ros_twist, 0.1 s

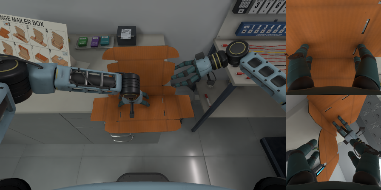R 511 -144 1043, 0 85 -53, -89 24 39, 79, tips 19 -47 131, 19 48 131, -19 48 131, -19 -48 131. L 465 42 915, 31 1 -95, -1 100 1, 112, tips 20 67 131, 19 -68 130, -19 -66 131, -19 66 131. Base. Head 0 56. Camera 122 -1 1486, 55 0 -83, 0 -100 0

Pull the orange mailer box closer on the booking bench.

right_twist: {linear: {x: 0.003, y: -0.049, z: -0.051}, angular: {x: -0.56, y: 0.09, z: 0.16}}
right_gripper: {position: 0.055}
right_thumb: {thumb_x: 0.000, thumb_y: 0.035, thumb_z: 0.001}
right_index: {index_x: 0.000, index_y: -0.034, index_z: 0.000}
right_middle: {middle_x: 0.000, middle_y: -0.034, middle_z: 0.000}
right_ring: {ring_x: 0.000, ring_y: -0.028, ring_z: 0.000}
left_twist: {linear: {x: 0.006, y: -0.003, z: 0.045}, angular: {x: -0.01, y: 0.19, z: -0.01}}
left_gripper: {position: 0.098}
left_thumb: {thumb_x: 0.000, thumb_y: 0.000, thumb_z: 0.000}
left_index: {index_x: 0.000, index_y: 0.012, index_z: 0.010}
left_middle: {middle_x: 0.000, middle_y: 0.000, middle_z: 0.000}
left_ring: {ring_x: 0.000, ring_y: 0.000, ring_z: 0.000}
cmd_vel: {linear: {x: 0.000, y: 0.000}, angular: {z: 0.00}}
head: {pan: 0.00, tilt: 0.00}
